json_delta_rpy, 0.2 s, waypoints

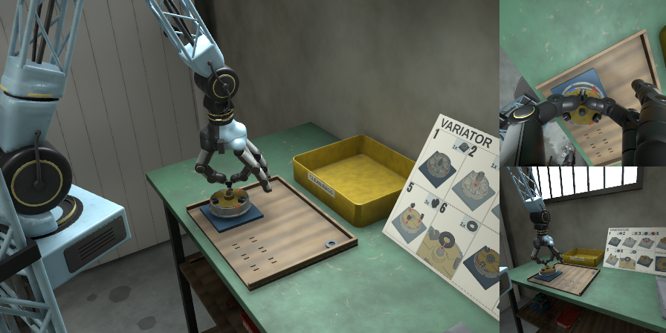R 501 -102 87, 6 5 -100, 59 -81 -1, 9, tips 0 -18 158, 30 94 176, 0 15 160, -30 98 175. Camera -338 -911 759, 66 58 -48, 62 -78 -9

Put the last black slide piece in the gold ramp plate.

{"arm": {"position": {"x": 1.0, "y": -0.7, "z": 0.4}, "rotation": {"roll": 0.1, "pitch": 0.1, "yaw": -0.1}, "grip": 0.00, "thumb": {"thumb_x": 0.0, "thumb_y": 4.7, "thumb_z": -2.3}, "index": {"index_x": 0.0, "index_y": 0.8, "index_z": 0.0}, "middle": {"middle_x": 0.0, "middle_y": -7.1, "middle_z": -3.3}, "ring": {"ring_x": 0.0, "ring_y": -2.9, "ring_z": 1.1}}}
